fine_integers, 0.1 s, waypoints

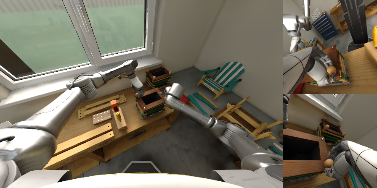R 614 -202 190, 1 0 -100, 99 -14 1, 29, tips 15 28 133, 25 73 135, 6 73 135, -11 69 131. L 652 32 193, 0 -1 -100, 70 71 -1, 30, tips 15 -27 134, 24 -72 135, 7 -73 135, -11 -69 131. Base. Head 0 49. Camera 136 -1 788, 66 0 -75, 0 -100 0
61351,-20203,18978,23697,20553,126,2877,1496,2823,13331,2497,7318,13518,627,7321,13510,-1110,6949,13136,65179,3177,19255,11850,29044,-158,2965,1471,-2700,13396,2423,-7247,13542,653,-7324,13533,-1126,-6897,13149,0,0,0,-13,8484

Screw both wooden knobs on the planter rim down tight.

61350,-20271,18941,23690,20552,99,3133,1503,2836,13326,2493,7437,13516,625,7434,13506,-1108,7058,13134,65179,3177,19255,11857,29058,-131,3191,1483,-2744,13376,2419,-7497,13538,651,-7460,13528,-1124,-7006,13148,5,4,3,-40,8484
